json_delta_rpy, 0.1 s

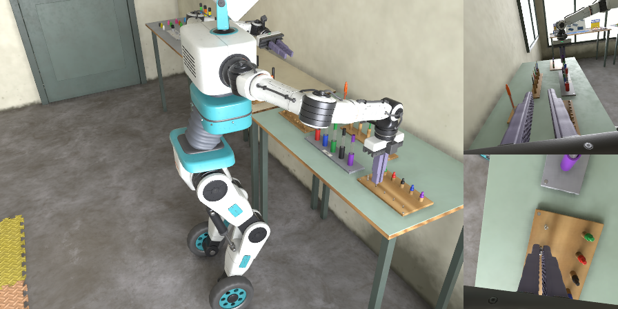R 428 -483 43, 0 0 -100, 99 16 0, 5. L 448 250 242, 20 -95 -24, -98 -21 0, 26. Base. Camera -386 -1405 890, 26 80 -54, 94 -34 -4

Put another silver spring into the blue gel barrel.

{"right": {"position": {"x": -0.2, "y": 6.5, "z": 23.4}, "rotation": {"roll": -0.1, "pitch": 0.0, "yaw": -0.2}, "grip": 0.02}}
